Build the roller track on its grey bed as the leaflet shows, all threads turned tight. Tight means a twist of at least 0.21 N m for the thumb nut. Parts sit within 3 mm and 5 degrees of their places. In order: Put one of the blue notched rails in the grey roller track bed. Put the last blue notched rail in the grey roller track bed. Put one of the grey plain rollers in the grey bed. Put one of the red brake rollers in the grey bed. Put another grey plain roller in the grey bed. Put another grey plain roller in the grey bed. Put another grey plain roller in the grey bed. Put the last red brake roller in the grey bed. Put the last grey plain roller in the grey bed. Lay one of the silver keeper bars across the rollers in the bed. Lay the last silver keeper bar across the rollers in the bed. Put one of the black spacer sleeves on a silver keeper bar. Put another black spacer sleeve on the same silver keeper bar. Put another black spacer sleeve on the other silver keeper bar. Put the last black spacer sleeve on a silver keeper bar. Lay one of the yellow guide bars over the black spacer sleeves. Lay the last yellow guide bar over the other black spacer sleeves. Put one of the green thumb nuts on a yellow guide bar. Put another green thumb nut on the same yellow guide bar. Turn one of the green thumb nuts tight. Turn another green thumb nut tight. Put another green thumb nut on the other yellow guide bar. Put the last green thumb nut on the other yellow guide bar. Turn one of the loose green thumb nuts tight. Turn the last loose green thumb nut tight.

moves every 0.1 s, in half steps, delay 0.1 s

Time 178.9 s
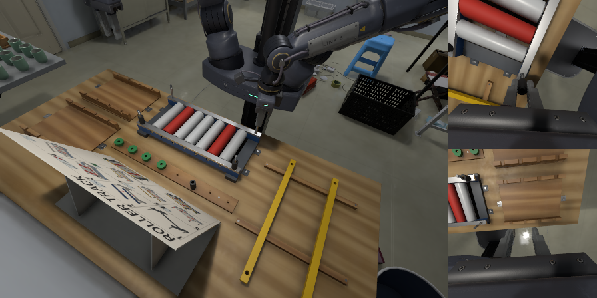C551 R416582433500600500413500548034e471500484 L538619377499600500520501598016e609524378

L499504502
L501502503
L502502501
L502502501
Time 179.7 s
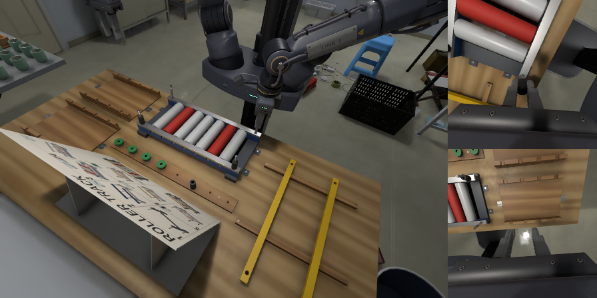C551 R416582433500600500413500548034e471500484 L538621377499600500520500598016e608525377

L502502501
L502504501
L502504501
L499504502
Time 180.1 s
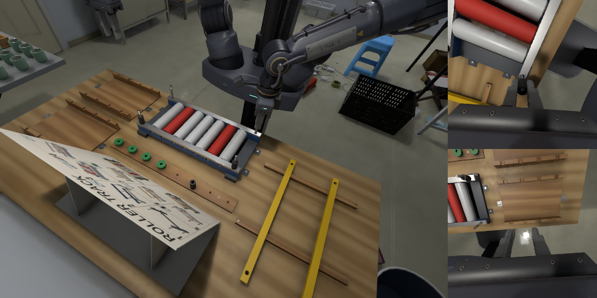C551 R416582433500600500413500548034e471500484 L538621377499600500520501598016e608525376

L499504502
hold
L502502501
L502504501
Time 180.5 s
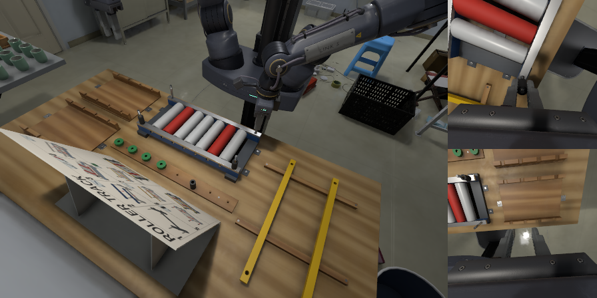C551 R416582433500600500413500548034e471500484 L538622377499600500520500598016e607526376

L502504501
L502502501
L501502503
L501504503
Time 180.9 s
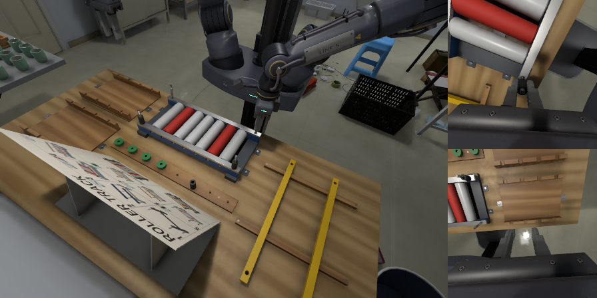C551 R416582433500600500413500548034e471500484 L538623377499600500520501598016e607526375

L502504501
L502504501
hold
L501502503
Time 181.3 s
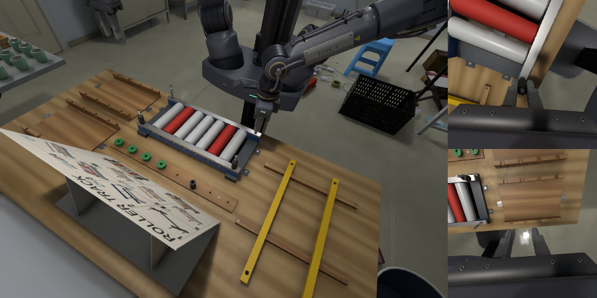C551 R416582433500600500413500548034e471500484 L538624377499600500520501598016e607527375

L501504503
L502504501
L500504500
hold
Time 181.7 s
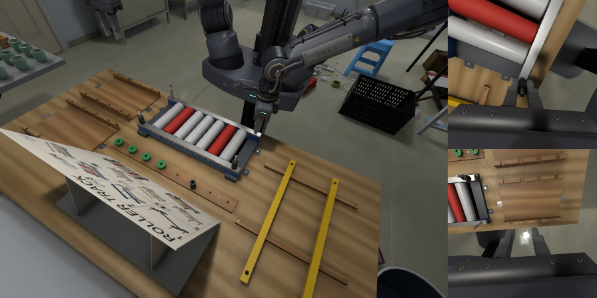C551 R416582433500600500413500548034e471500484 L538625377499600500520500598016e607527375

L501502503
L501504503
L502504501
L502504501
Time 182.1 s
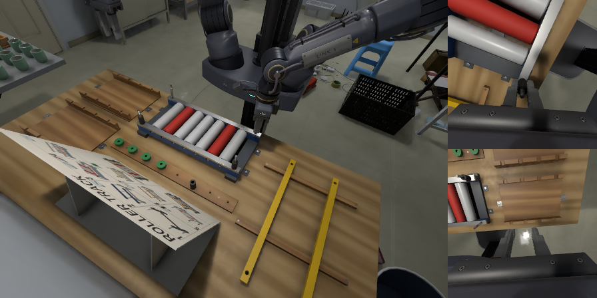C551 R416582433500600500413500548034e471500484 L538626377499600500520501598016e606528374

hold
L501502503
L499504502
hold
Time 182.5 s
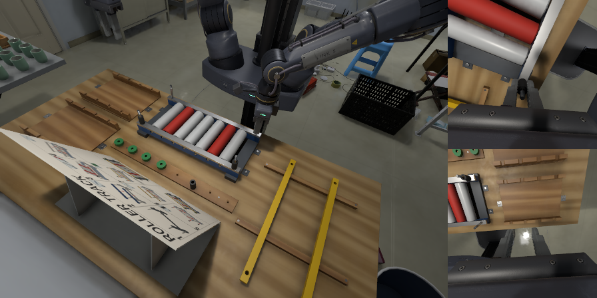C551 R416582433500600500413500548034e471500484 L538627377499600500520501598016e606528374

L502504501
L502504501
hold
L501502503
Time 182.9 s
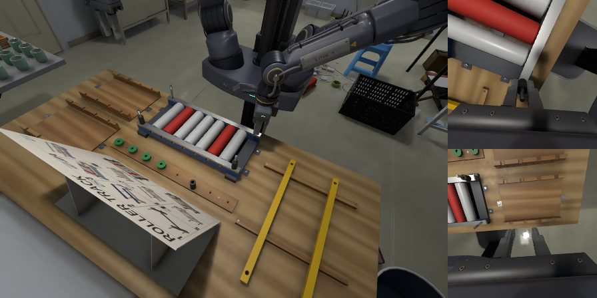C551 R416582433500600500413500548034e471500484 L538628377499600500520500598016e606529373

L501504503
hold
L502504501
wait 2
L499504502
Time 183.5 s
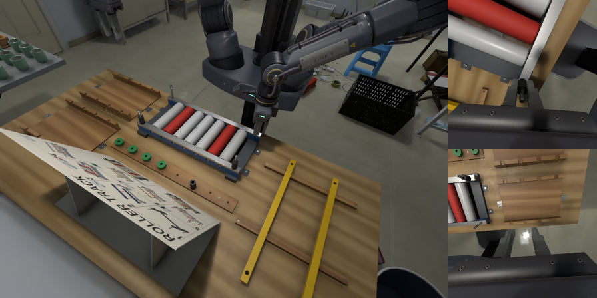C551 R416582433500600500413500548034e471500484 L538629377499600500521501598016e605529373

L501502503
L504502502
hold
hold
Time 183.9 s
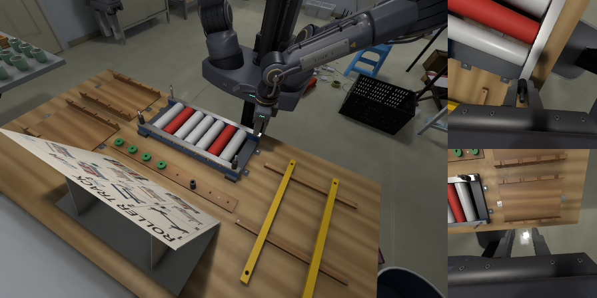C551 R416582433500600500413500548034e471500484 L538629377499600500520501598016e605529373

L502504501
L503502499
L501502498
L500504500
L499504502
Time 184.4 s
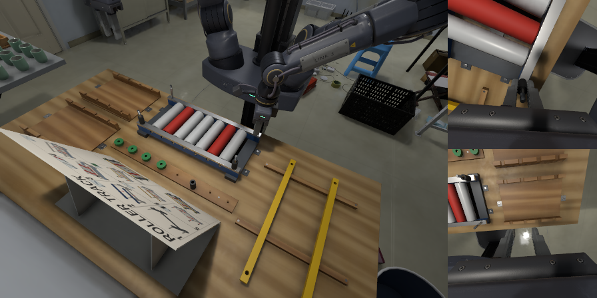C551 R416582433500600500413500548034e471500484 L538629377499600500520500598016e605529373

L497502503
hold
L500502504
L501502507
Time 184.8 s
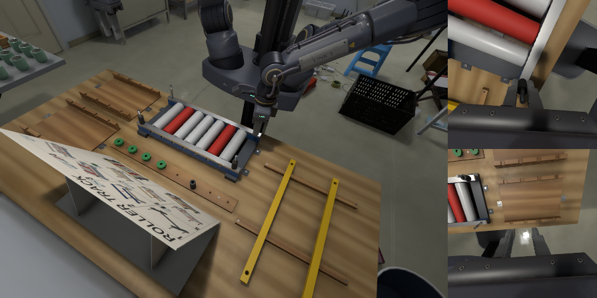C551 R416582433500600500412500548034e471500484 L538629377499600500521501598016e605529373

hold
L504504506
L506504507
hold
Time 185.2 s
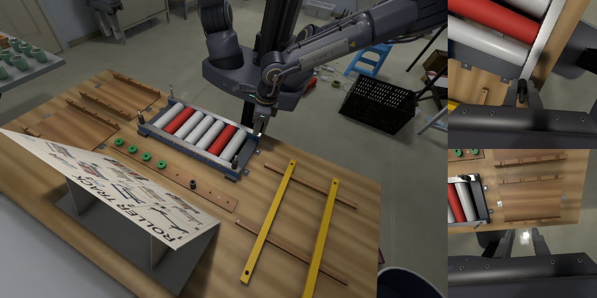C551 R416582433500600500413500548034e471500484 L538629377498600499521501598016e605529373

L508502508
L508502506
L509504504
L510504502
L508504501
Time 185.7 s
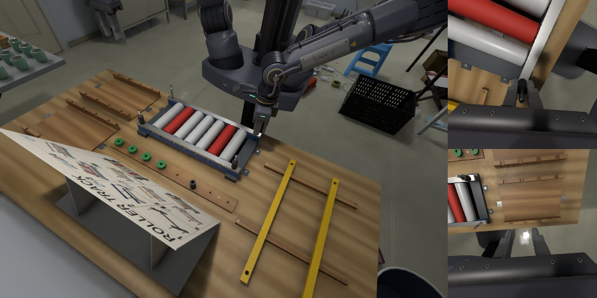C551 R415582433500600500413500548034e471500484 L538629377498600499521501598016e606528373

L504504500
L503504499
L501504498
L500504500
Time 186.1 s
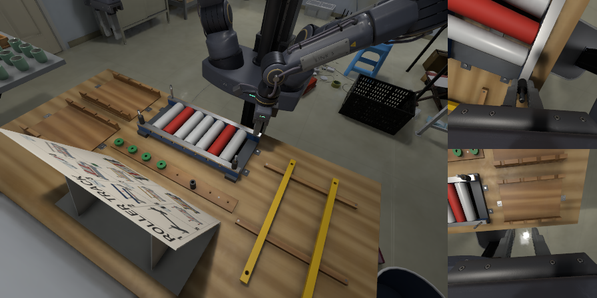C551 R416582433500600500412500548034e471500484 L538629377498600500520500598016e606529373

hold
L499502502
hold
L500502500
L501504498
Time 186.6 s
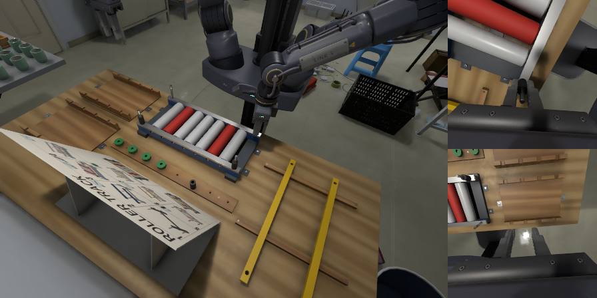C551 R416582433500600500413500548034e471500484 L538629377499600500521500598016e605529373

hold
L499502497
L500502496
L498502495
L495502496
L493504495
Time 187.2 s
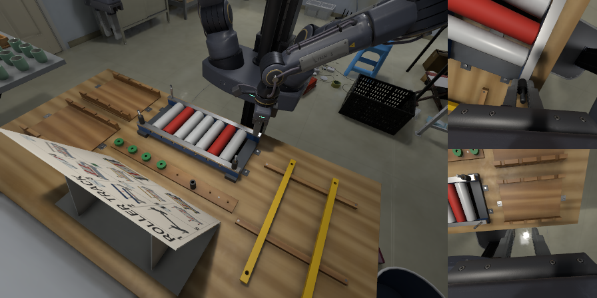C551 R416582433500600500413500548034e471500484 L538629377499600500521500598016e605529373

L495502496
L498502499
L500502500500500500500
L502500501
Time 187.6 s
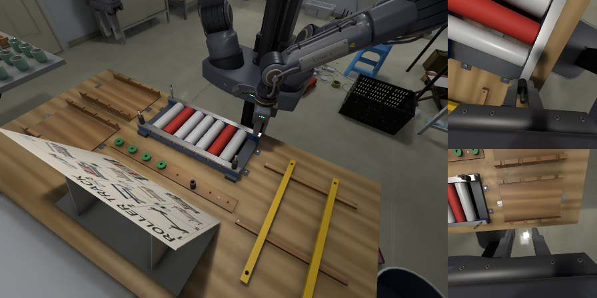C551 R416582433500600500413500548034e471500484 L538629377499600500521500598016e605529373

L502498501
L503496503
L503494503
L503498503
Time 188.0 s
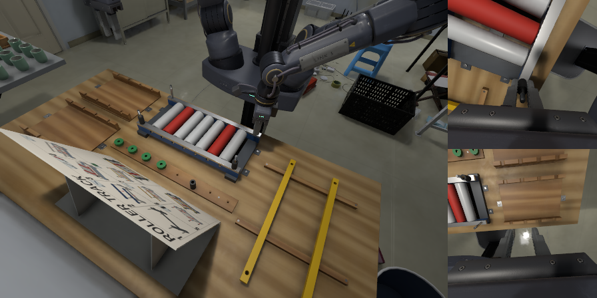C551 R415582433500600500413500548034e471500484 L538628377499600500521500598016e605529373

L502502501
L502504501
L502504501
L501504503
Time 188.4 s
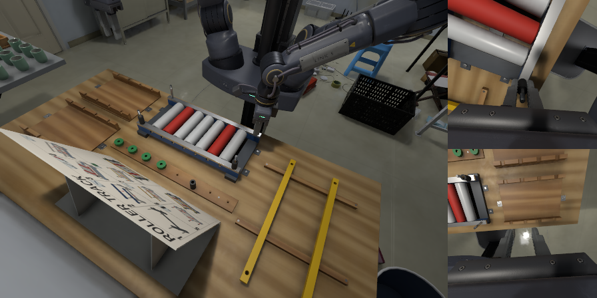C551 R416582433500600500413500548034e471500484 L538629377499600500521500598016e605529373

hold
hold
L501504507
L502504512
L502504512
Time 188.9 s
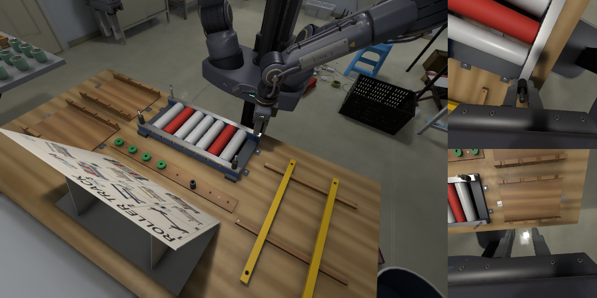C551 R416582433500600500413500548034e471500484 L538629377499600500521500598016e605528373

L504502512
L504504510
L506504507
L505504504
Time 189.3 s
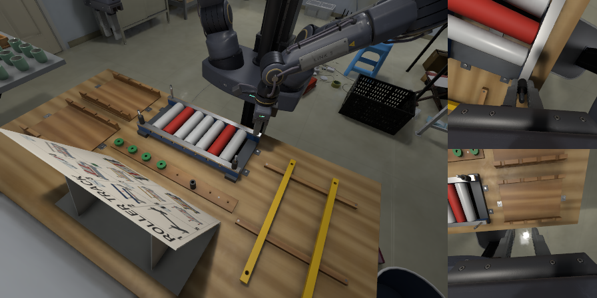C551 R416582433500600500413500548034e471500484 L538629377499600500521501598016e605528373

L506502502
L504500500
L503498499
L501496498
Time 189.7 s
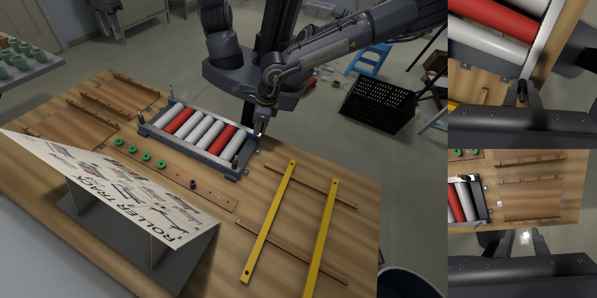C551 R416582433500600500413500548034e471500484 L538629377499600500521500598016e605528373

L501500498
hold
L502504501
L502504501
L502506501
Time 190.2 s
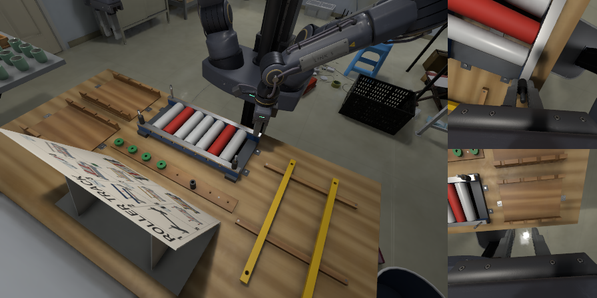C551 R416582433500600500412500548034e471500484 L538629376499600500521500598016e605528373

hold
L502504501
hold
L504502502
L506502500
hold
L509504499
L512504498
L512504496
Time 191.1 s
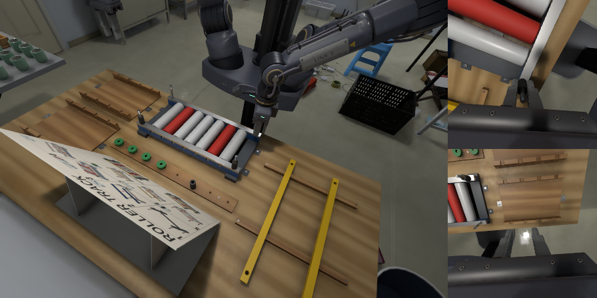C551 R415582433500600500413500548034e471500484 L538629377499600500521500598016e605528373

L502500501500500500500
hold
hold
hold
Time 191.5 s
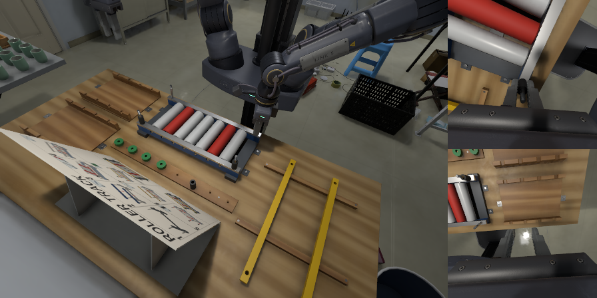C551 R416582433500600500412500548034e471500484 L538629377499600500521500598016e605528373

hold
L504494502
L502490501
L502496501
L502506501
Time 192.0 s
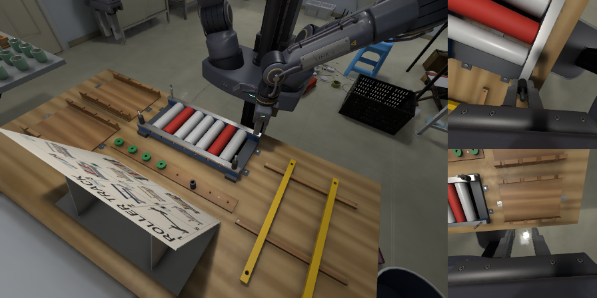C551 R416582433500600500413500548034e471500484 L538628377499600500521500598016e605528374

hold
hold
L502500501
hold
L502500501500500500518
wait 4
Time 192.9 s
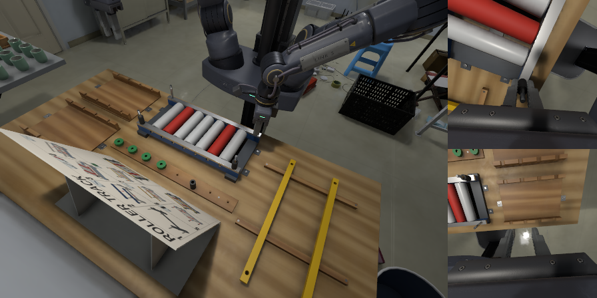C551 R416582433500600500413500548034e471500484 L538629377499600500521500598016e605528373

hold
hold
hold
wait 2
L501476503
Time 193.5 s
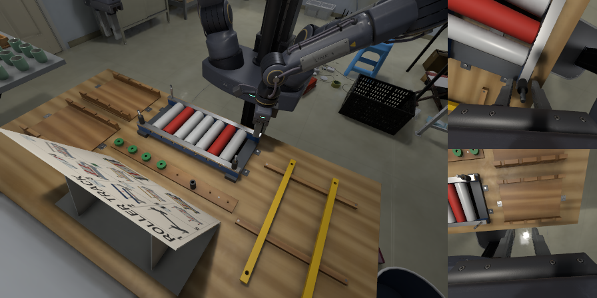C551 R416582433500600500413500548034e471500484 L538629376499600500521500598034e605528373

L500452500
L494436493
L485434485500502500500
L465442468500504500500e491500496
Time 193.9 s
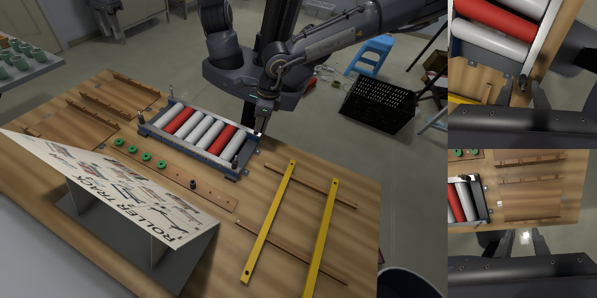C551 R416582433500600500413500548034e471500484 L538620376499600500521500598034e607524378

L447452450500506500500e472518473
L437466437500508500500e455530462
L431476432500508500500e445536460
L428488429500510500500e435542458
